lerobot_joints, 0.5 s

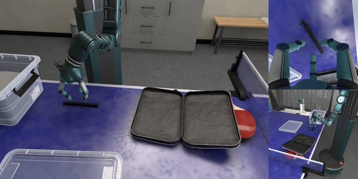R joints 55 9 107 -29 -88 -136, 257 -344 66, 0 0 -100, 26 97 0, 54, tips 0 -35 152, 31 18 152, -31 18 152. Torso joints 673. Camera 894 -543 601, -60 49 -63, 63 78 0
{"j1.pos": 54.8, "j2.pos": 8.6, "j3.pos": 107.0, "j4.pos": -29.5, "j5.pos": -87.6, "j6.pos": -136.1, "grip.pos": 37, "thumb_x.pos": 0.0, "thumb_y.pos": -35.2, "thumb_z.pos": 152.5, "index_x.pos": 30.7, "index_y.pos": 17.7, "index_z.pos": 152.2, "middle_x.pos": -30.5, "middle_y.pos": 17.6, "middle_z.pos": 152.1, "t1.pos": 673.0}

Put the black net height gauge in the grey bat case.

{"j1.pos": 54.4, "j2.pos": 7.6, "j3.pos": 103.2, "j4.pos": -29.9, "j5.pos": -83.4, "j6.pos": -133.4, "grip.pos": 31, "thumb_x.pos": 0.0, "thumb_y.pos": -30.7, "thumb_z.pos": 152.5, "index_x.pos": 27.3, "index_y.pos": 15.8, "index_z.pos": 152.2, "middle_x.pos": -27.2, "middle_y.pos": 15.7, "middle_z.pos": 152.1, "t1.pos": 673.0}
